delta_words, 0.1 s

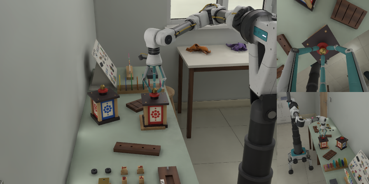R 67 671 1560, 1 100 0, 89 -1 46, 32, tips 0 -23 199, 19 11 199, -20 12 200. Base. Camera 872, -1 40 92, 100 3 0

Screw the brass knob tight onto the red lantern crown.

R left 1 tipaway 0 close 1t500500499i499500500m502499500 B500500500
